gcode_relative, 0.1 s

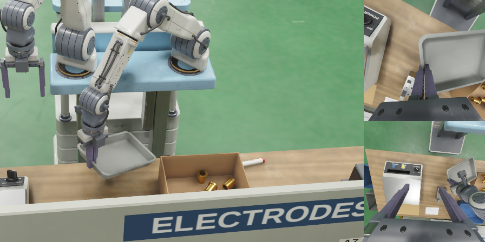R 565 -333 407, 0 0 -100, 0 100 0, 80. L 607 -158 158, 1 -3 -100, -50 86 -4, 2. Camera 1873 -247 1485, -72 20 -67, 18 98 10

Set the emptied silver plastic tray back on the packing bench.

T2 G91 G1 X-1.8 Y-4.2 Z-20.8 A1.9 B1.0 C1.1 S0.0
